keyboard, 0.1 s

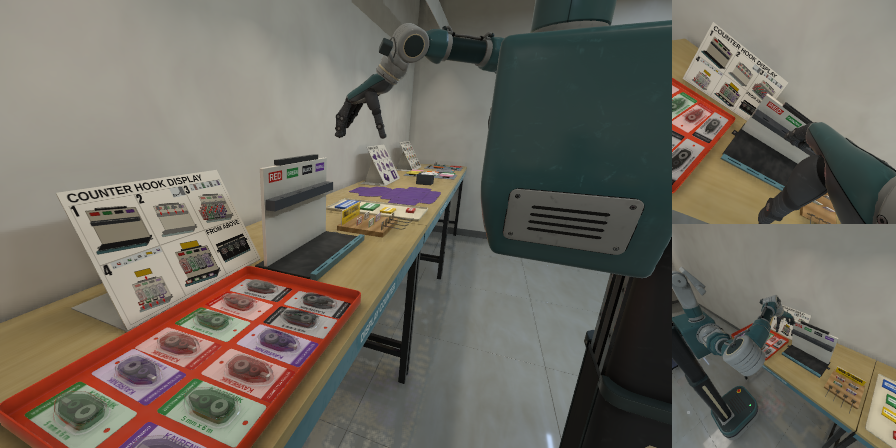R 60 15 850, 0 100 0, -89 0 46, 96, tips 15 -12 123, 21 106 124, 4 106 125, -13 107 122, -28 104 102. Base. Camera 400, 1 28 96, 100 -2 0

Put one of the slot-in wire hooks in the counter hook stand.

> middle 0 -2 0
